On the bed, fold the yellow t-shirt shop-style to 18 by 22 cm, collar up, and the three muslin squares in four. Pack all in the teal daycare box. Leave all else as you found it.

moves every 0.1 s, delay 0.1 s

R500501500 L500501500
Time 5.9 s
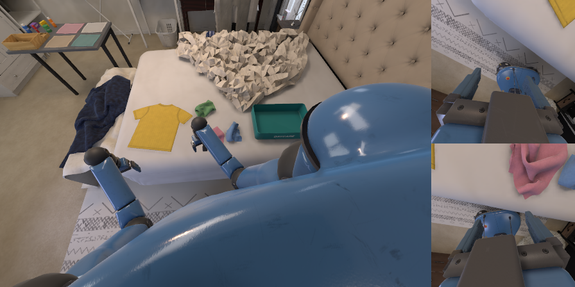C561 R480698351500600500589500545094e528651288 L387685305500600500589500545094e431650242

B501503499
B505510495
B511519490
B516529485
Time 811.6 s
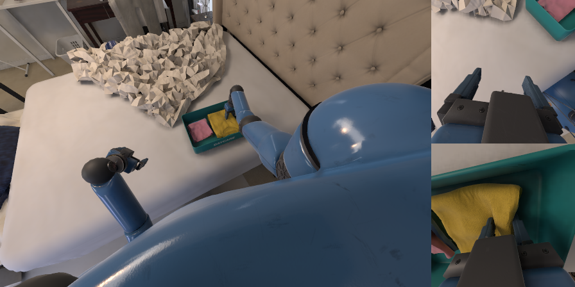C561 R525704413490599502591508539043e536624336 L410647315488582556586537464092e442653228

R505502503501500498511
R505501503
R505501502
R503501502
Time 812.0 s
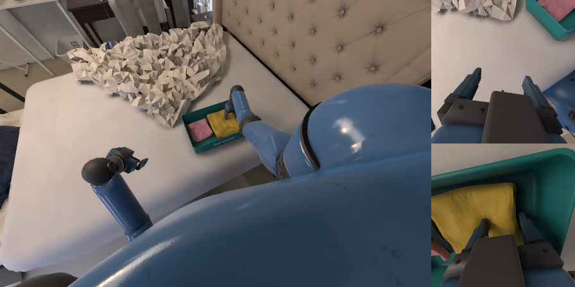C561 R527704414492600503592506540068e537624336 L410647315488582556586537464092e442653227

R501501501500500499504
R501497501501500497500
R502493502502501495500
R502490501
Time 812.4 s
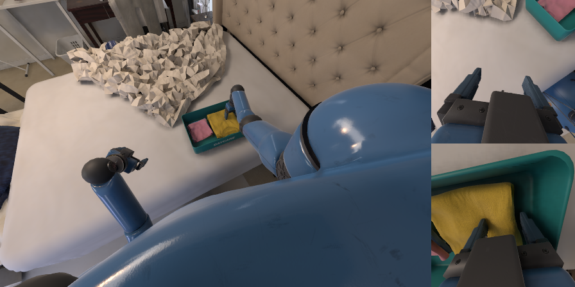C561 R528703415494600504592504540072e537625336 L410647315488582556586537464092e442653227

R501488500501500499500
R500488500
R500490500
R500494500
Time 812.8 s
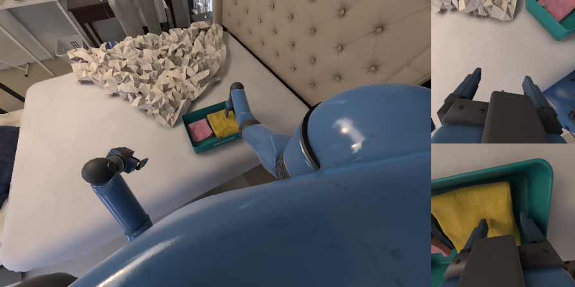C561 R528698415497600505592500539072e536627333 L410647315488582556586537464092e442653228

hold
hold
hold
R501501498
R502501494500500499500
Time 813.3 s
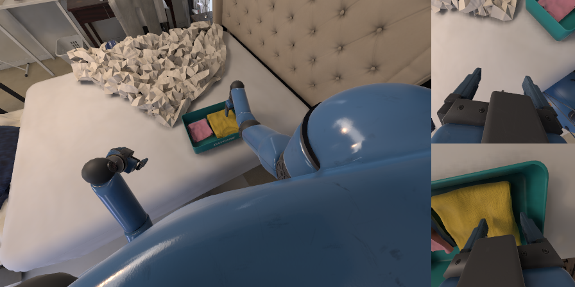C561 R528696415497600505592500539072e536628333 L410647315488582556586537464092e442653227

R504502489
R506502485500500499500
R508501483501500498500
R508501482501500498503
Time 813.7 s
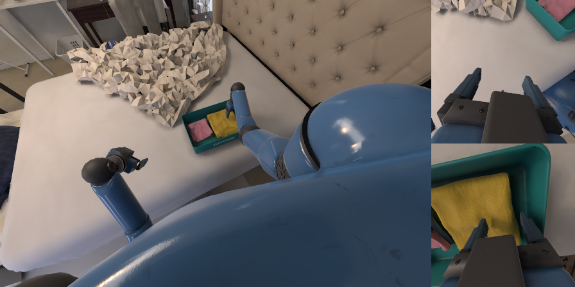C561 R530696410499600505592499539072e537632328 L410647315488582556586537464092e442653227

R507502483
R507502484500500499500
R506502486
R506502487500500499500
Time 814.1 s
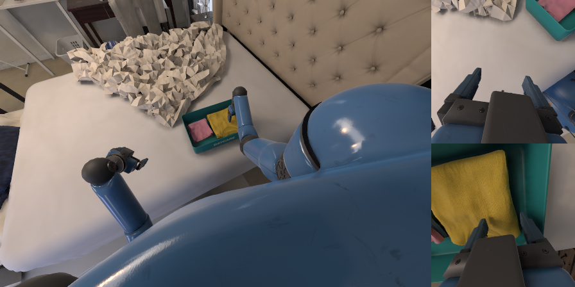C561 R533696403501600506592497539075e538639319 L410647315488582556586537464092e442653228

R505502488
R505502489
R504502491
R503503493500500500503
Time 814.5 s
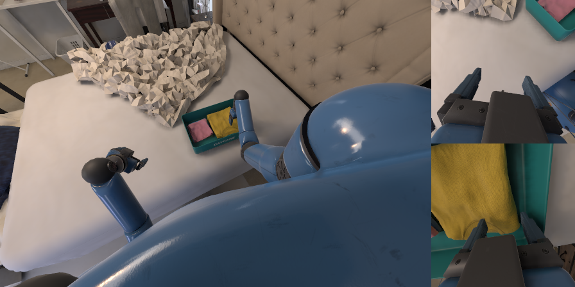C561 R535697397502600507592496539075e539642314 L410647315488582556586537464092e442653228

R503506494
R503510495
R502514496499500501500
R501515497
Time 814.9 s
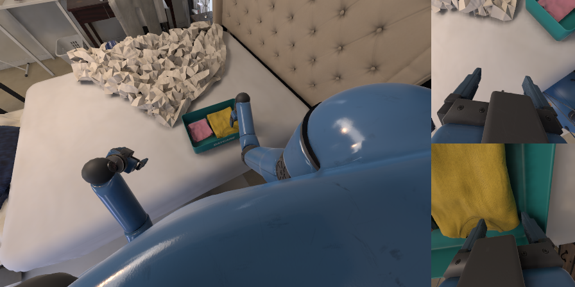C561 R537699394502600507592496539078e540644311 L410647315488582556586537464092e442653228

R501512499
R501508499
R500504500
hold
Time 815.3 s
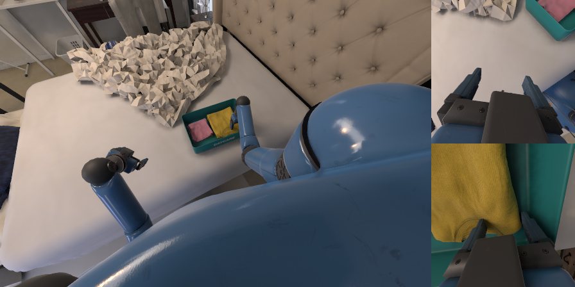C561 R537704393501600506592497539078e540644310 L410647315488582556586537464092e442653227

hold
hold
R500502500499500503500
R500503500498500505495
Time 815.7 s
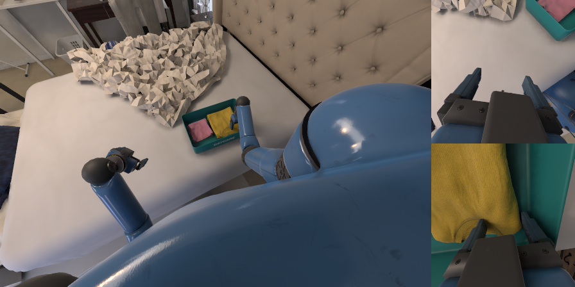C561 R537704393500600506592498539078e540644310 L410647315488582556586537464092e442653228

R500503500498500504500
R499502499499500502489
R498501499
R497501499500500500485
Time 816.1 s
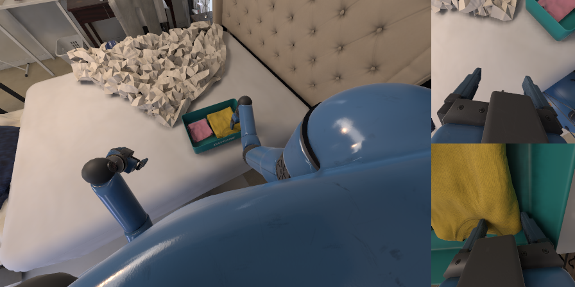C561 R537705393495600503592503539069e541643311 L410647315488582556586537464092e442653227

R497501499
R497502499500500501490
R497502499500500501490
R497501498500500500495
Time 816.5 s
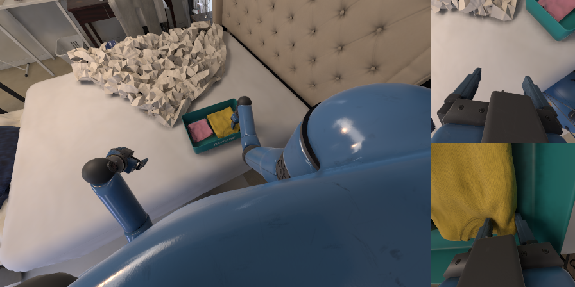C561 R535705393494600503592504539051e541644311 L410647315488582556586537464092e442653228

R496501498500500500500
R496501499500500501492
R497501499
R497501499499500501495
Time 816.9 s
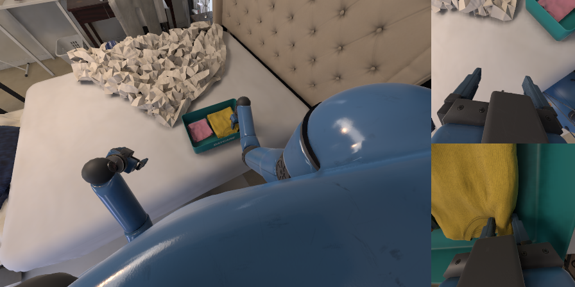C561 R534704392494600503592504539038e540644310 L410647315488582556586537464092e442653228

R497502499
R497501499
R497501498500500501500
hold
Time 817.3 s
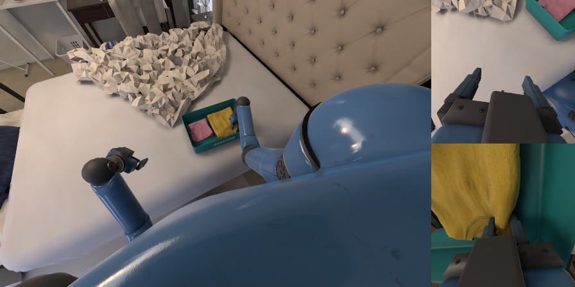C561 R532704392493600503592506539033e540644310 L410647315488582556586537464092e442653227

R499502500
R500501500500500500512
R501501501
R502501501500500499522
R504501502
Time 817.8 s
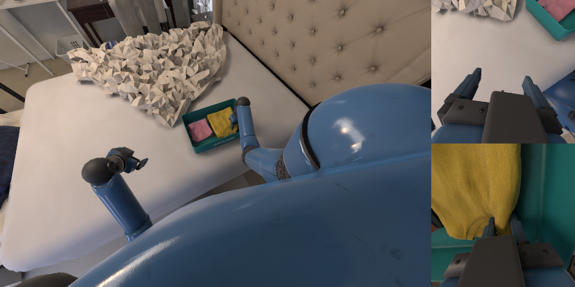C561 R532705392492600503592506539039e540644310 L410647315488582556586537464092e442653228

R505501502501500499520
R506501502501500499500
R505502502500500499500
R504501502
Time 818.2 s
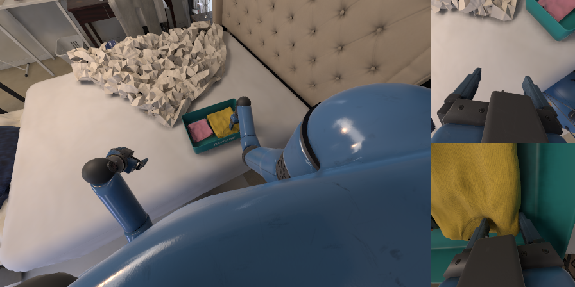C561 R535705392494600503592504539066e540644310 L410647315488582556586537464092e442653228

R504500502500500499505
R504497501501500498500
R503492500502500497500
R502489500
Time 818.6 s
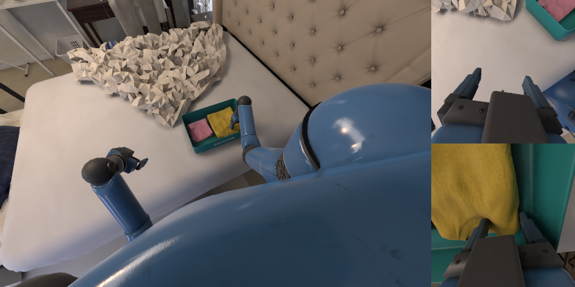C561 R536703393496600504592502539071e541644311 L410647315488582556586537464092e442653227

R501487500
R501487500
R500489500
hold
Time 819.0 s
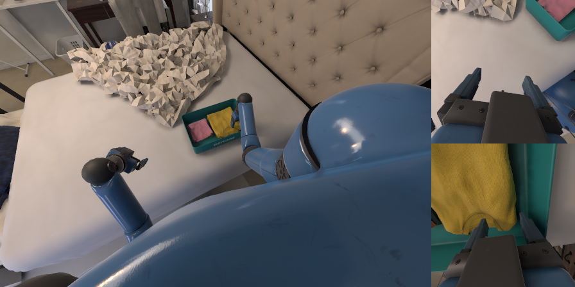C561 R537697393497600505592500539071e541644310 L410647315488582556586537464092e442653228

R500499500
hold
hold
R499495501501499500500
R498488501502497500503
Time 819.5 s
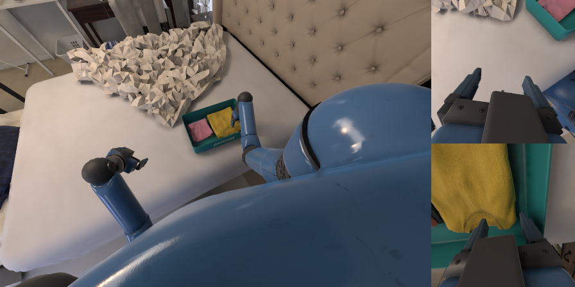C561 R537696393497600505592501539071e541644310 L410647315488582556586537464092e442653227

R496478501503495500500
R493470500504494501504
R491467499506492501500
R490467498506491501506
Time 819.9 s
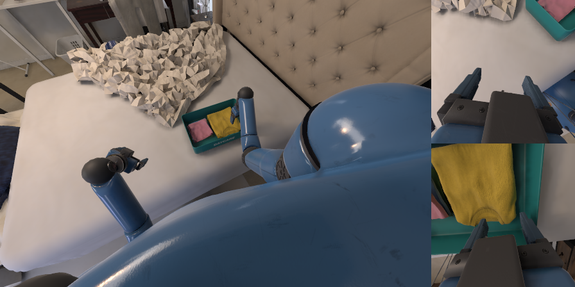C561 R534685393496599511589499547075e540644309 L410647315488582556586537464092e442653227

R487470496506490501500
R484474493507490501503
R480477488507490501500
R476477484507489502503
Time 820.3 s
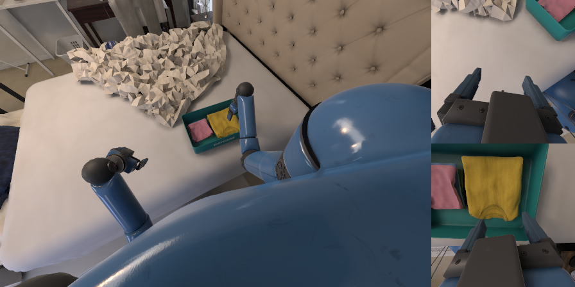C561 R528671391493598520581494559081e539646306 L410647315488582556586537464092e442653227

R472479480508489502500
R469481477508489501503
R468483474507489501500
R468486473506490502500
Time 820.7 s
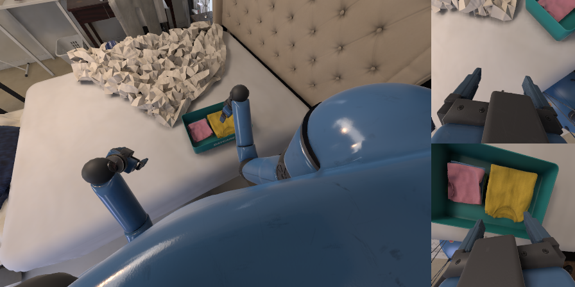C561 R515662382487594530570487571087e537649298 L410647315488582556586537464092e442653228

R468489474506491502500
R469491475506491501503
R470493475505492501500
R471494476505493501500
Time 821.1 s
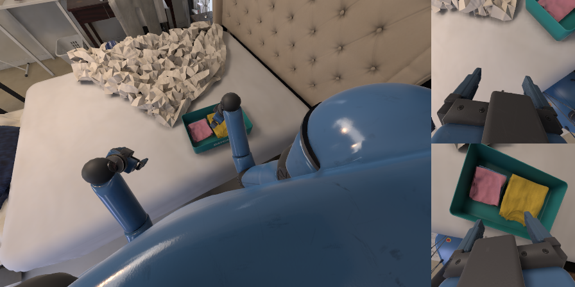C561 R502656370481591536559481578090e535651289 L410647315488582556586537464092e442653228

R472495476505493501500
R472495475504493501500
R471496475504494501500
R471497474504494501500
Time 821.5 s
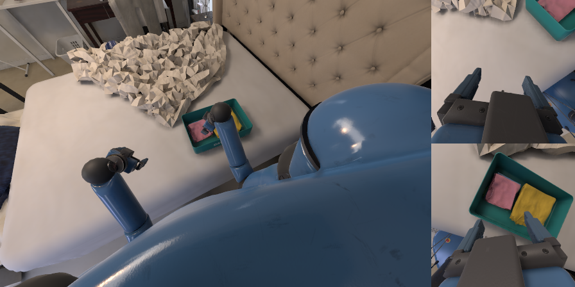C561 R489654359476588541552476582090e535653282 L410647315488582556586537464092e442653228

R471496474504494502500
R471497474503494501503
R471498473503494501500
R471498473503495501500
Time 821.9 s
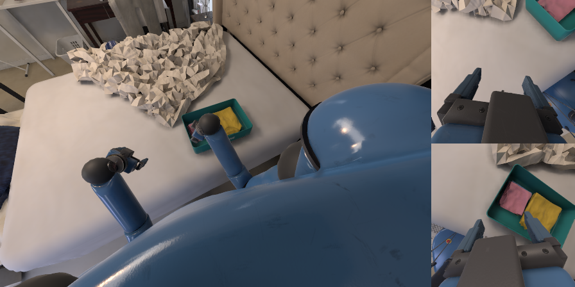C561 R476652348471585543544472585090e535653277 L410647315488582556586537464092e442653228

R471498472503495501500
R471499472503496501500
R473500474502497501500
R476500477501497500500
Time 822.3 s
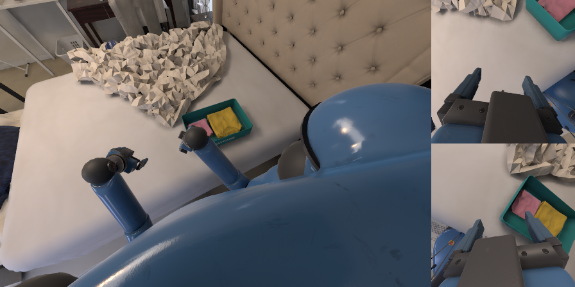C561 R463651336467583546539468586093e535653274 L410647315488582556586537464092e442653228

R483501483501498500500
R489501489
R495501495500499501500
hold
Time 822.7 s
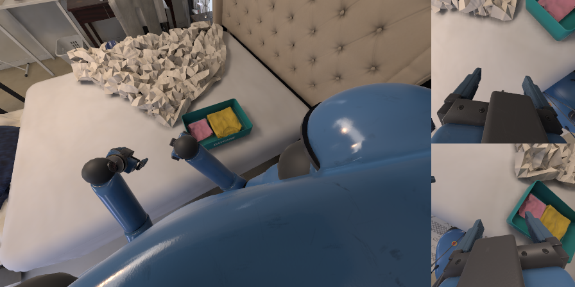C561 R456650329466582546538467587093e533653274 L410647315488582556586537464092e442653228

hold
hold
hold
hold
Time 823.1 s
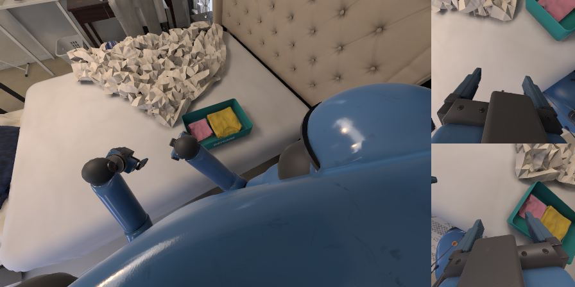C561 R456650329465582546537467587093e533653274 L410647315488582556586537464092e442653228

hold
hold
hold
hold
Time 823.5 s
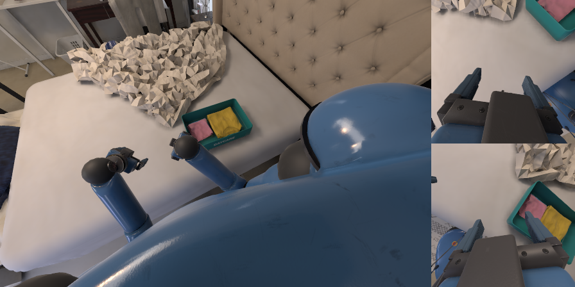C561 R456650329465582546537467587093e533653274 L410647315488582556586537464092e442653228

hold
hold
hold
hold
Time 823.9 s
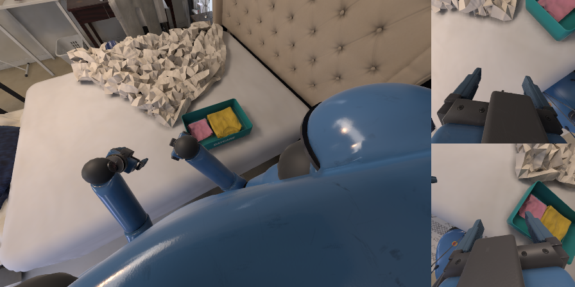C561 R456650329465582546537467587093e533653274 L410647315488582556586537464092e442653228

done
